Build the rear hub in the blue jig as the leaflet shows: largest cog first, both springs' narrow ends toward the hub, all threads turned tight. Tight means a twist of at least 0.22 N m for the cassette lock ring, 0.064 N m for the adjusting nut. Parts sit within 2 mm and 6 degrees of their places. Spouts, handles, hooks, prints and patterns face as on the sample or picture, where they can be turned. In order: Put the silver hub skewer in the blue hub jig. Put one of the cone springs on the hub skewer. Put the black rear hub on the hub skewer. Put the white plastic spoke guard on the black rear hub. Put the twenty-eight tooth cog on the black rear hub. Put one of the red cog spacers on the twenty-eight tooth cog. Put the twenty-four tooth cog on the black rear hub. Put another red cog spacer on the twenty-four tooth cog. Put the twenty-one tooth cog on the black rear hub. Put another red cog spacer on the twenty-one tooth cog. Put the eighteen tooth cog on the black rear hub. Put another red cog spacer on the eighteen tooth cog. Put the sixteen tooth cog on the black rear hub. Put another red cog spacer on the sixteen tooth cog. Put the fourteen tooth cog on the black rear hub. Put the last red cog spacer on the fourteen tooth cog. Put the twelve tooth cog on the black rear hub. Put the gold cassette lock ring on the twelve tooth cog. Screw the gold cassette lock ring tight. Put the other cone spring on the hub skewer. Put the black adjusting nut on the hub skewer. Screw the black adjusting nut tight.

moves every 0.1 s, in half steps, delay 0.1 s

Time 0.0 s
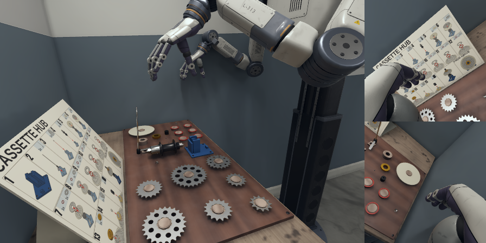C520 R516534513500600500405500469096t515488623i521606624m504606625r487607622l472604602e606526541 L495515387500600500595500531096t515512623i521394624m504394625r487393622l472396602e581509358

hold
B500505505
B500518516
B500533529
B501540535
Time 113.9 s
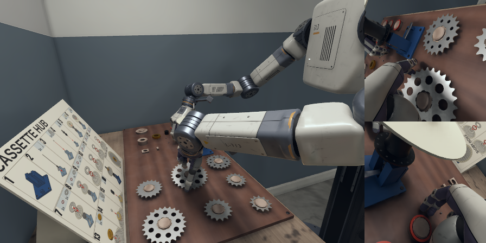C520 R498592448499600499433499426054t515512624i524581625m507582625r490540566l479539559e586549504 L503593376478598500482496402096t514510623i525364606m504370619r490460566l478461559e563524299

Lt501504499
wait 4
L500480500
L500460500502496499500
L500456500504484499500
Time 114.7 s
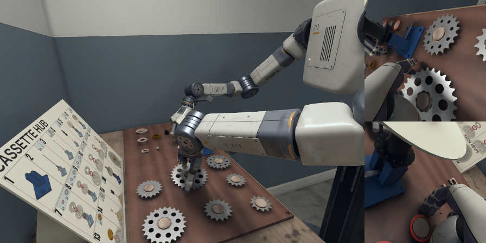C520 R498592448499600499433499426054t515512624i524581625m507582625r490540566l479539559e586549504 L503592376479598500482496402096t515514622i525364606m504370619r490460566l478461559e563524299

L501472502506472495500
L501486504508464494500
L501494504508462494500e511492485
L501498504508460494500
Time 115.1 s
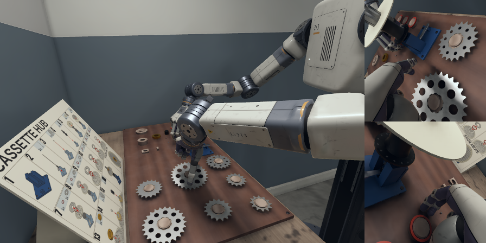C520 R498592448499600499433499426054t515512624i524581625m507582625r490540566l479539559e586549504 L504586376481598501499500400096t515514622i525364606m504370619r490460566l478461559e565521296

L500498503508460494500
L500498503509460495500
L501498504509460495500
L503500503508460494500
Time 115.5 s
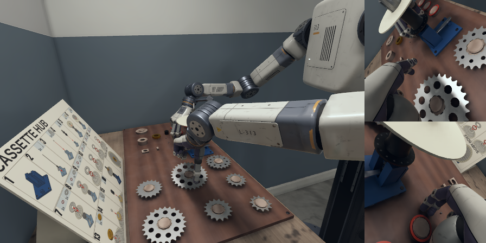C520 R498592448499600499433499426054t515512624i524581625m507582625r490540566l479539559e586549504 L504585377485599501526505404096t515514622i525364606m504370619r490460566l478461559e568520293

L500498503508460494500
L500498503508460494500
L501498504508460494500
L503500503508460494500
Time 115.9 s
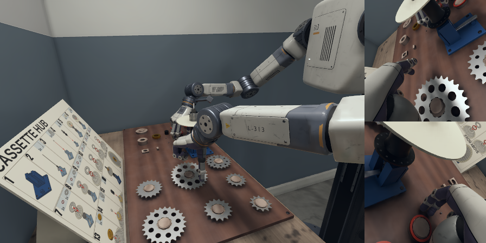C520 R498592448499600499433499426054t515512624i524581625m507582625r490540566l479539559e586549504 L504585378489599503552509415096t515514622i525364606m504370619r490460566l478461559e570522292

L501500504508460494500
L500498503508460494500
L500498503508460494500
L501498502509460495500
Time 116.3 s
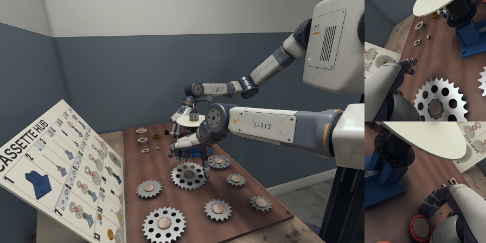C520 R498592448499600499433499426054t515512624i524581625m507582625r490540566l479539559e586549504 L504585378492600505574510433096t515514622i525364606m504370619r490460566l478461559e572526292

L503500503507460496500
L501498504506460495500e502522512
L501498504508460494500
L500498503508460494500
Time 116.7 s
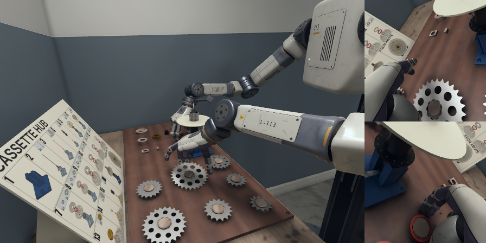C520 R498592448499600499433499426054t515512624i524581625m507582625r490540566l479539559e586549504 L505585379493599509590510457096t515514622i525364605m504370619r490460566l478461559e574531294

L503500503508462494500
L501500502508462494500
L503500503508460494500
L500500503508460494500
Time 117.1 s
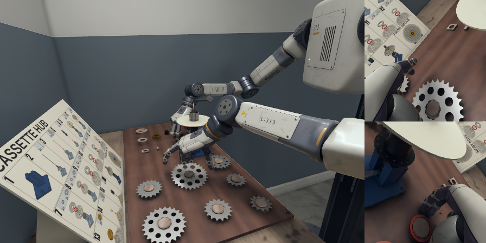C520 R498592448499600499433499426054t515512624i524581625m507582625r490540566l479539559e586549504 L505584380495599513598507483096t515514622i525364605m504370619r490460566l478461559e574536297

L501498504508460494500
L501502502506462495500
L503506503506464495500
L501518502505472496500e497516521
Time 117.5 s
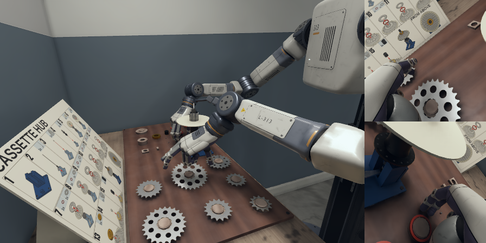C520 R498592448499600499433499426054t515512624i524581625m507582625r490540566l479539559e586549504 L505584380495598517599503512096t515514622i525364605m504370619r490460566l478461559e574541302

L501528502503482497500
L500522500502492499500
hold
hold
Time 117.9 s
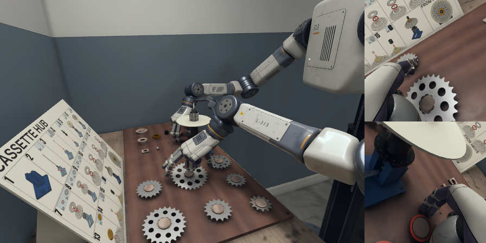C520 R498592448499600499433499426054t515512624i524581625m507582625r490540566l479539559e586549504 L505588381495598519597500526096t515514622i525364605m504370619r490460566l478461559e574544305

hold
L499510498
L499520498
L499524498
L500520500500498500500
